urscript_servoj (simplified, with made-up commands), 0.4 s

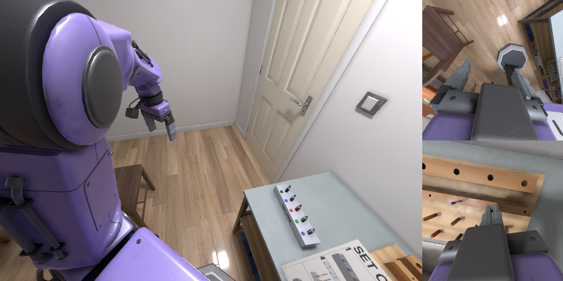R joints 132 118 48 78 -84 -77 16, 316 -742 109, 27 -14 -95, -46 -89 0, 4. L joints 170 -14 -38 113 42 -81 -21, 382 411 422, 0 0 -100, 0 -100 0, 94. Torso joints 796. Base. Camera 122 42 758, 63 37 -68, 51 -86 0
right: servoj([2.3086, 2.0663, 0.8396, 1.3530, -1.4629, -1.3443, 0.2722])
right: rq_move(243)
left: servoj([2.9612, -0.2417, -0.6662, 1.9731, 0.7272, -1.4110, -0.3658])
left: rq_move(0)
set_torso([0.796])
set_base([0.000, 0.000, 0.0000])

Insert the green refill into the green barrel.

right: servoj([2.2423, 2.0659, 1.0306, 1.4341, -1.4013, -1.5300, 0.3664])
right: rq_move(255)
left: servoj([2.9615, -0.2415, -0.6664, 1.9720, 0.7273, -1.4125, -0.3651])
